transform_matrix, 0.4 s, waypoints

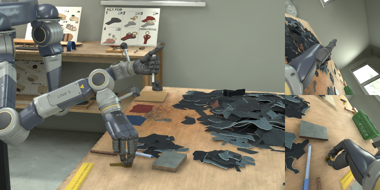R 562 -388 18, 0 0 -100, 72 -69 0, 10, tips 15 28 124, 24 52 126, 6 54 126, -10 40 66, -21 39 59. L 537 201 202, 39 -88 28, -90 -43 -7, 0, tips 67 -94 80, 23 -48 60, 5 -45 53, -12 -42 47, -30 -45 51. Base. Camera 851 -1585 532, -19 95 -25, 98 20 0
right matrix: 0.694 0.720 -0.001 0.562 0.720 -0.694 -0.002 -0.388 -0.002 0.001 -1.000 0.018; gripper: 0.010; thumb: 0.015 0.028 0.124; index: 0.024 0.052 0.126; middle: 0.006 0.054 0.126; ring: -0.010 0.040 0.066; little: -0.021 0.039 0.059
left matrix: -0.177 -0.902 0.393 0.537 0.222 -0.425 -0.878 0.201 0.959 -0.069 0.275 0.202; gripper: 0.000; thumb: 0.067 -0.094 0.080; index: 0.023 -0.048 0.060; middle: 0.005 -0.045 0.053; ring: -0.012 -0.042 0.047; little: -0.030 -0.045 0.051
base: 0.000 0.000 0.000

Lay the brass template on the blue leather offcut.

right matrix: 0.689 0.725 -0.001 0.561 0.725 -0.689 -0.005 -0.387 -0.004 0.003 -1.000 0.019; gripper: 0.000; thumb: 0.016 0.049 0.119; index: 0.022 0.043 0.122; middle: 0.006 0.044 0.121; ring: -0.010 0.040 0.063; little: -0.020 0.039 0.056
left matrix: -0.176 -0.904 0.389 0.537 0.209 -0.420 -0.883 0.201 0.962 -0.075 0.263 0.202; thumb: 0.064 -0.095 0.080; index: 0.023 -0.049 0.057; middle: 0.005 -0.047 0.053; ring: -0.012 -0.044 0.047
base: 0.000 0.001 0.000
